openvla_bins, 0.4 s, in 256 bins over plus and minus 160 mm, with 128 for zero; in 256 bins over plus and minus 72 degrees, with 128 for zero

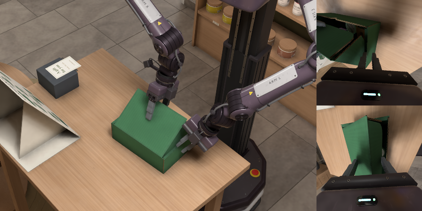R -6 23 1728, -23 83 51, 61 -29 74, 71. L 81 135 1681, -55 51 66, 64 76 -5, 16. Base. Camera 1385, 3 -70 -72

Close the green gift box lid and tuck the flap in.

129 135 138 128 128 128 163 128 128 128 128 128 128 32 128 128 128
